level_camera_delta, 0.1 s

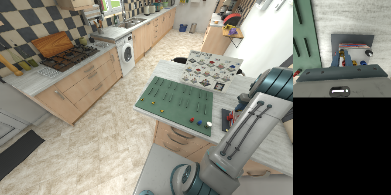R 632 558 373, 0 100 0, 94 0 -33, 15. Base. Camera 669, 0 76 65, 100 0 0

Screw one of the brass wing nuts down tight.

R500499500500550500492 B500500500
